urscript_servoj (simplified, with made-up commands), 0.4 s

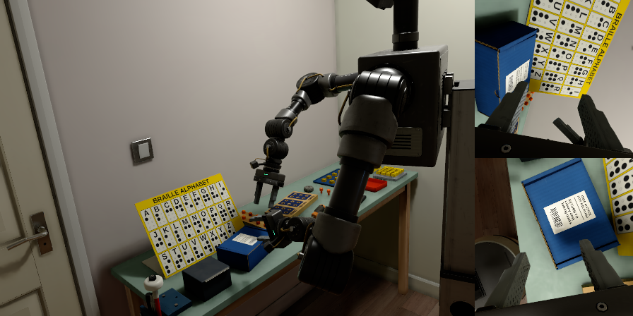R joints 85 16 -120 92 -33 -6 -94, 536 -35 197, 13 41 -90, 97 -24 3, 60. L joints 11 35 -74 110 47 -25 -64, 474 138 183, 90 -32 -29, 30 -2 96, 60. Torso joints 919. Base. Camera -99 1133 751, 51 -82 -27, -86 -50 -10
right: servoj([1.4915, 0.2817, -2.1022, 1.6016, -0.5761, -0.1027, -1.6390])
right: rq_move(117)
left: servoj([0.1865, 0.6035, -1.2843, 1.9227, 0.8116, -0.4442, -1.1091])
left: rq_move(116)
set_torso([0.919])
set_base([0.000, 0.000, 0.0000])

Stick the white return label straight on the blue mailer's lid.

halt
